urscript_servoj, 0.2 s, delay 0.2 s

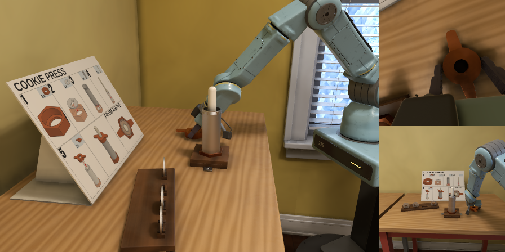R joints -20 47 -29 103 0 6 34, 669 -57 879, 48 -31 -82, -53 -85 1, 67. Torso joints 502. Base. Camera 918 922 1256, -23 -92 -33, -97 24 0
servoj([-0.3540, 0.8152, -0.5066, 1.8024, -0.0005, 0.1004, 0.5967])
rq_move(19)
set_torso([0.502])
set_base([0.000, 0.000, 0.0000])

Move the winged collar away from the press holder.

servoj([-0.3478, 0.8127, -0.5037, 1.8067, -0.0008, 0.0953, 0.5946])
set_base([0.000, 0.000, 0.0001])
